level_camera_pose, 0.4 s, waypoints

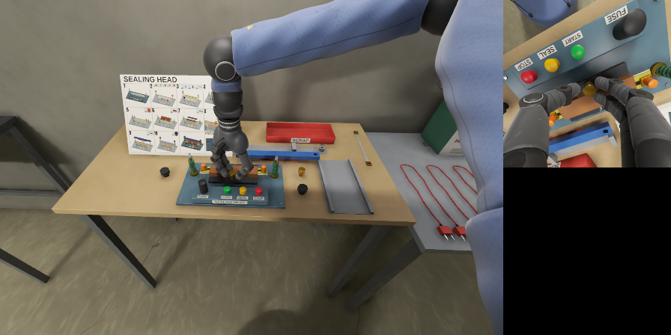R -62 508 512, -1 100 0, -86 0 51, 24, tips 0 -24 176, 15 23 178, -15 23 179. Base. Head -4 43. Camera 572, 0 69 72, 100 0 0
R484627378499600500414500551024t500500500i500500500m500500500 B500500500 E500500

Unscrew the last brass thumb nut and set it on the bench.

R484627377500600500451500587025m500500499
